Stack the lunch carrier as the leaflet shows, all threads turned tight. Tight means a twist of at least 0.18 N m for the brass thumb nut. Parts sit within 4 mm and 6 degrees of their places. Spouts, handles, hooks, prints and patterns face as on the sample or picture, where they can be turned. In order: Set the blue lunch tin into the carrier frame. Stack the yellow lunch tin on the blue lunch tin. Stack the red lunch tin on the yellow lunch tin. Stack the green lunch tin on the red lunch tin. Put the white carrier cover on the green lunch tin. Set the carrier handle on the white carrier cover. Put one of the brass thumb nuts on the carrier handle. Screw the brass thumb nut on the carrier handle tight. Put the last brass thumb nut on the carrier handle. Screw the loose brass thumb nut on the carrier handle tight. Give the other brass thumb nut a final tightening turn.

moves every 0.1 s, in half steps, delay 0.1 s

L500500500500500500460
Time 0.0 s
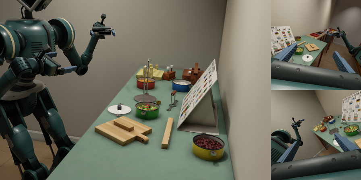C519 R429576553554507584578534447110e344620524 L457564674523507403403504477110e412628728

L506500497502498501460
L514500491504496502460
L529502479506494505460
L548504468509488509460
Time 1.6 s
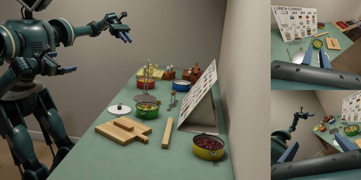C519 R429576554554507584578534447110e345620524 L493568650550548428420493440022e431568753

L526502493506490505500
L534504482509490509500
L544506471512486511500
L541504469513486509500
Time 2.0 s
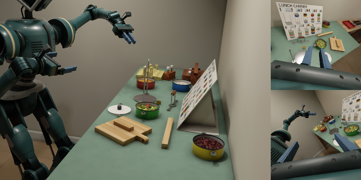C519 R429576554554507584578534447110e344620525 L501569647554556437427493432022e431534745

L527504478508490506500
L514502491504494502500
hold
hold
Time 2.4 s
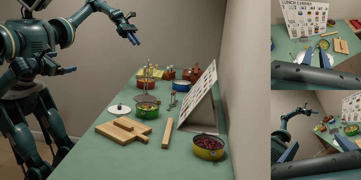C519 R429576554554507584578534447110e344620525 L505570644555560442431494428022e433526738

hold
hold
B504498506
B511493518
B520488534
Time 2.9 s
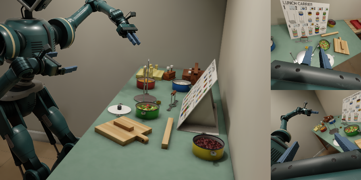C519 R430576554553507585578534448110e345620524 L505570645556560442432494427022e433526738

B529483549
B537479561
B543477569
B546476574
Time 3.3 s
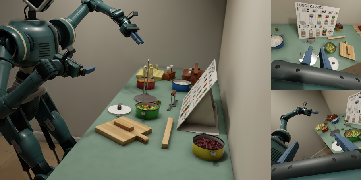C519 R454576553537507592586534463110e377620509 L512570656565560453445494417022e425526735

B546475575
B544476572
B540478566
B535481557
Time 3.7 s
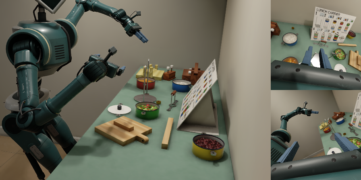C519 R483576559517507598592534481110e416620500 L519570671573560467464494407022e416526731

L499500502 B527485545
B518490530
B508495514
hold
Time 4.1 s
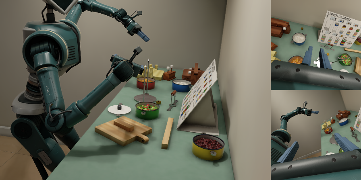C519 R496576563507507599593534490110e435620498 L520570679576560475473494404022e413526728

hold
hold
hold
hold
hold
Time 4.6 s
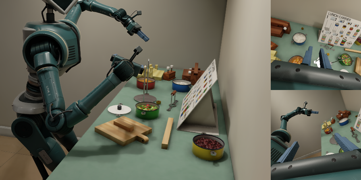C519 R495576563508507599593534490110e435620498 L520570679576560475473494404022e413526728

hold
L498500508500498500500
L494498520500496500500
L489496535501494498500
L482496547503492499500
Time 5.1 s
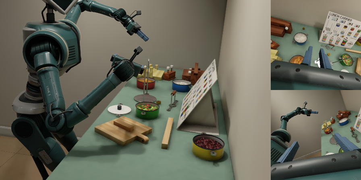C519 R495576563508507599593534490110e435620498 L519569681577560476474494403022e412526729

L476500555503490499500
L473504556500490500500
L472510553499490502500
L474514545499492502500e468558522
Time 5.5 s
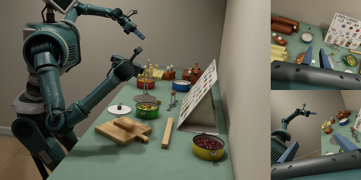C519 R495576563508507599593534490110e435620498 L513570694578560482482495402022e402537735

L475518532499494502500e476566521
L476522519498498504500e485570519
L483524507500502504500e496566516
L488522494501504503500e507566513
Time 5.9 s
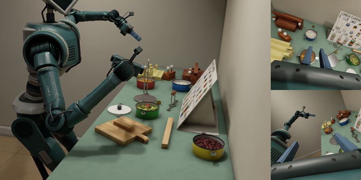C519 R495576563508507599593534490110e435620498 L509574699578561483484493402022e398548738

L492520485501506503500e513558509
L495516479501508503500e516550508
L498514479501508503500e521540504
L498508479502508501500e521530504
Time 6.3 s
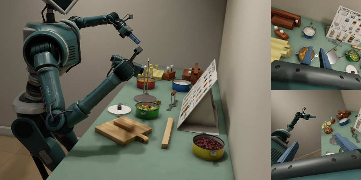C519 R495576563508507599593534490110e435620498 L508578695576562480479494402022e401560740

L498506486e513518500
L499502493e507508499
Le504502502
hold
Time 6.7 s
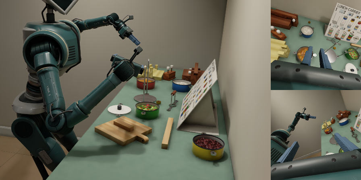C519 R495576563508507599593534490110e435620498 L507579693575563478477494403022e403564740

hold
L511498497
L523498494501500503500
L545504492503498504500e589586485
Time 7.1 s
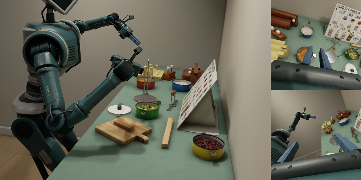C519 R495576563508507599593534490110e435620498 L509578692575563478477494403022e405566740

L563514487503496504500
L577528481502494505500
L585542479503494508500
L589550481505492507500
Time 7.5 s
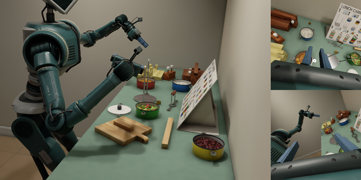C519 R495576563508507599593534490110e435620498 L522582689573566481480494402022e424583735

L586556481505492507500
L586560481503492506500
L585562483503492506500
L583564482503492506500
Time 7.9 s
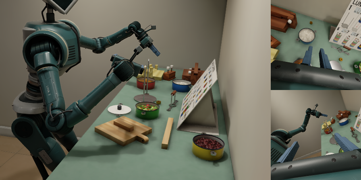C519 R495576563508507599593534490110e435620498 L540594685569571487485496401022e442590725

L583564484503492506500
L580566485502492505500
L579568487502492505500
L577572486503492506500
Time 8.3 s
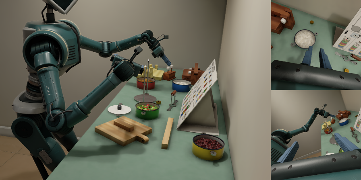C519 R495576563508507599593534490110e435620498 L559610681566575492491498400022e457594711

L572574488503492506500
L562572489503494504500
L548564493501494503500
L530550498
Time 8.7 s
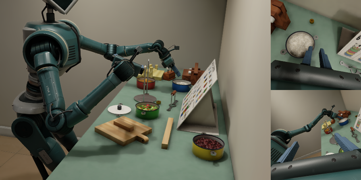C519 R495576563508507599593534490110e435620498 L571623678563578496494500400022e465594701

L518532500500498500500
L508516502
hold
hold
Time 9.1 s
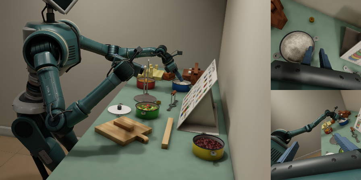C519 R495576563508507599593534490110e435620498 L574628678562578497496500400022e467595695

hold
L503506504
L507514504500498500500
L512524504
L516530504
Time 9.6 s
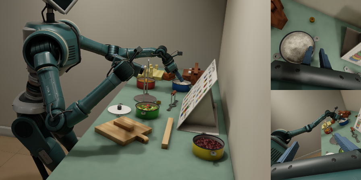C519 R495576563508507599593534490110e435620498 L575630678562578498496500400022e468595695

L514532503
L509528500
L504520502
L502512501
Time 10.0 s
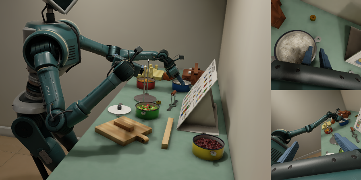C519 R495576563508507599593534490110e435620498 L578636679562578498497500400022e469595691

L500506500500498500500
hold
hold
L499500502500500500478
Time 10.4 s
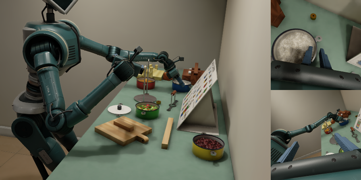C519 R495576563508507599593534490110e435620498 L578638679562578498497500400022e469596691

hold
hold
hold
hold
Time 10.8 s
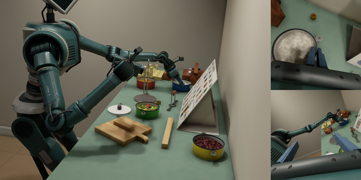C519 R495576563508507599593534490110e435620498 L578638679562578498497500400005e469596691

hold
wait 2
L500492500
L499482497500502500500
L499456493500504500500
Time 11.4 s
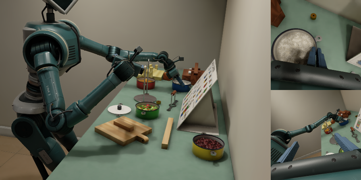C519 R496576563508507599593534490110e435620498 L578637679562578498497499400005e469596691

L496430487501508498500
L486406475502514496500
L478400464503518499500
L471398451503522499500
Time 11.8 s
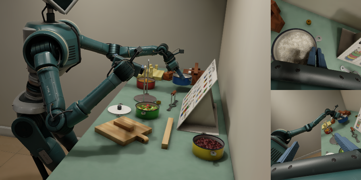C519 R495576563508507599593534490110e435620498 L575620674562578492489499401005e469591695

L462402442501524498500
L452408437501526498500
L446412434500526500500
L440418433500524500500e502488505
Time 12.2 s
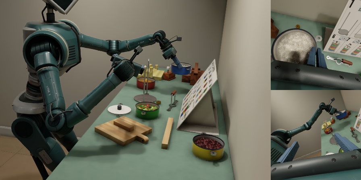C519 R495576563508507599593534490110e435620498 L568604663560578483474499404005e469588698

L432422431501524498500
L424430434503526499500
L419434435501526498500
L412442439501526498500
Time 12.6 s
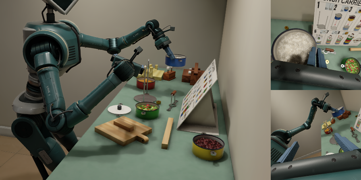C519 R495576563508507599593534490110e435620498 L553589650556578473457499410005e469585700

L406450442501524498500
L399458448500524500500
L393466454500526500500
L391482462500526500500
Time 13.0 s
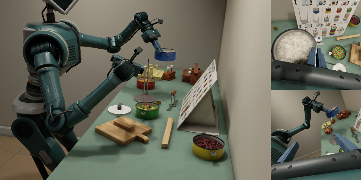C519 R495576563508507599593534490110e435620498 L534579638551578463443499418005e468584702

L395498468501524498500
L410520478500518500500e478532516
L430538487500514500500e476536517
L456546493500508500500
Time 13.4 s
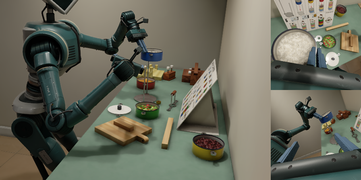C519 R495576563508507599593534490110e435620498 L514580632545578456431499428005e464587706

L477546497
L492532498501502498500
L498520499
L500508500
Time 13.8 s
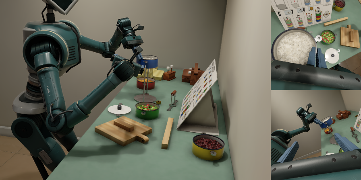C519 R495576563508507599593534490110e435620498 L510589632544578455429499430005e460593709

L500502500
hold
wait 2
L500500500
L500502500503500499500
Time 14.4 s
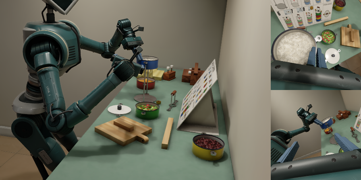C519 R495576563508507599593534490110e435620498 L510590632544578455429499430005e459594709

L498506499
L498506499
L498508499
L500506500502500496500
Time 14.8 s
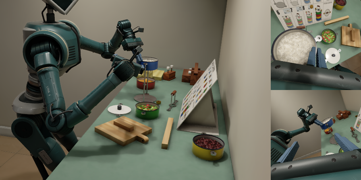C519 R495576563508507599593534490110e435620498 L510591631543578455429499430005e459594709

L500506500
L499506502
L499504502
hold
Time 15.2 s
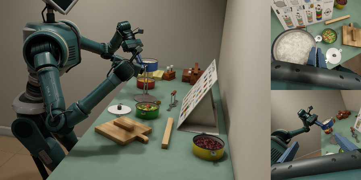C519 R495576563508507599593534490110e435620498 L510593631544578456429500430005e458595709

L500498500
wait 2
L498506499500500500500
L498516499
L498534499
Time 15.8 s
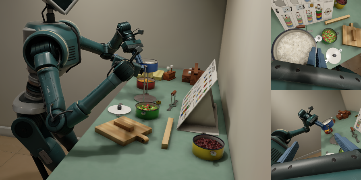C519 R495576563508507599593534490110e435620498 L510594631543578455429499430005e458596709

L499548502
L499562502
L499570502
L498576499
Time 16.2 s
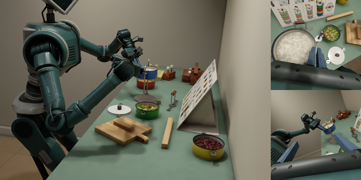C519 R495576563508507599593534490110e435620498 L510606631544578455429499430005e453600711

L499576502
L499576502
L500574500
L498568499
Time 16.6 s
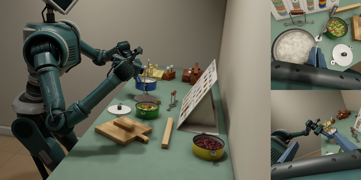C519 R495576563508507599593534490110e435620498 L510622631544578455429500430005e446607713

L497560501
L499546502
L499530502
L500514500
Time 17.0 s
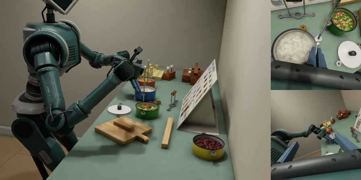C519 R495576563508507599593534490110e435620498 L510634631544578455429500430005e441612713

L500508500
hold
hold
L500498500
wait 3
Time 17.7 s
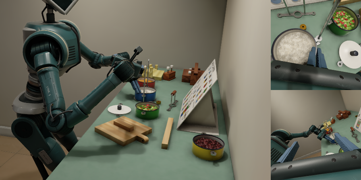C519 R495576563508507599593534490110e435620498 L510635631544578455429500430005e441612713

L500500500500500500512
hold
hold
hold
R500500500500500500460
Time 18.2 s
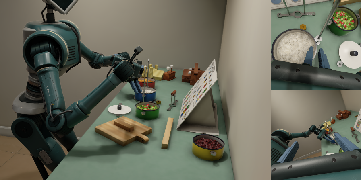C519 R495576563508507599593534490110e435620498 L510635631544578455429500430017e441612713

R507498495497502501460 L500498500
R517498489496504500460 L499492502
R534502477490508502460 L498476504500498500500
R551508466485514503460 L497456510500496500500
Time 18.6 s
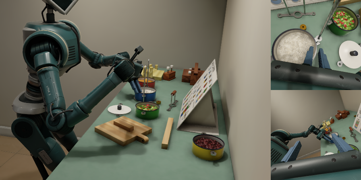C519 R497576562509509599593534488090e436619497 L509635631544578455429500430017e441612713

R569522454479520505460 L496436521500490500500
R578536448475522505460 L498422535499486502500
R583546444470524505460 L497416550501480503500
R583550444470526505468 L498412560502476501500
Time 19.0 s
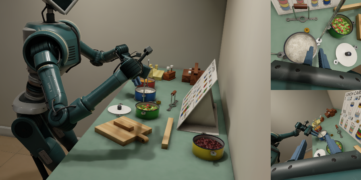C519 R510580554520523595590534473054e439612493 L509623636546578458434499425017e443608715

R581554443470526505500 L499412567502474501500
R580556445470526505500 L502416571499474502500
R579558444470526505500 L503418573499474502500
R578560446471526508500 L503420576502474501500
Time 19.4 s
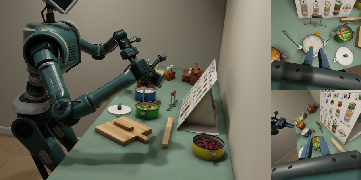C519 R527591541535543583582529451022e443605490 L509604649552579467448499415017e443599721

R578560446472526506500 L503420576502474501500
R578560446470526505500 L503422578502474501500
R576562445470526505500 L503424581500472500500
R573562445470526505500 L503426582499472502500
